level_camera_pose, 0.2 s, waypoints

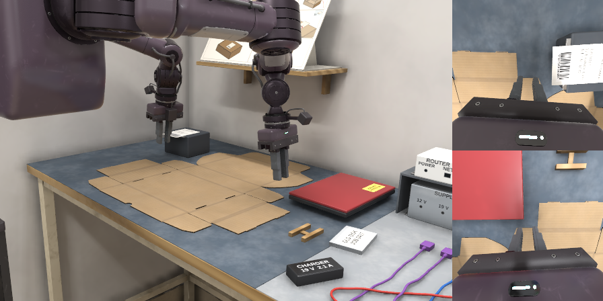R 144 361 1105, 10 99 -9, -66 0 -75, 20. L -199 361 1455, -9 99 11, 76 0 65, 20. Base. Camera 1239, 0 26 96, 100 -2 0
R536590526510599491434500425020 L450590614491599511576500565020 B500500500

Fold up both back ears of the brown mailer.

R536600526511599491434500425020 L450600614491599511576500565020
